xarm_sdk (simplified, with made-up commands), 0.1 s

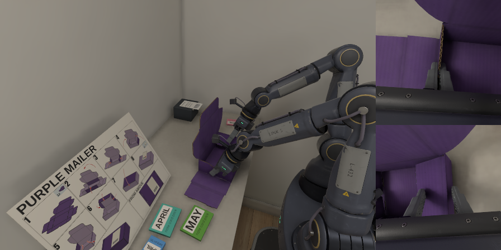R 453 -125 62, 37 26 -89, 3 -96 -27, 48. L 453 72 26, 51 1 -86, 2 -100 0, 3. Base. Camera 261 641 628, 40 -74 -54, -88 -48 0
right.set_servo_cartesian([452.9, -124.5, 61.9, -163.2, -21.2, -4.5])
right.set_gripper_position(372)
left.set_servo_cartesian([453.3, 72.1, 26.1, 179.8, -30.3, 1.1])
left.set_gripper_position(20)
base.move(0.0, 0.0, 0.0)

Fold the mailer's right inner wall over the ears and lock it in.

right.set_servo_cartesian([452.0, -122.6, 56.5, -170.5, -21.7, -1.9])
right.set_gripper_position(371)
left.set_servo_cartesian([453.3, 72.1, 23.7, 179.9, -30.0, 1.1])
left.set_gripper_position(0)
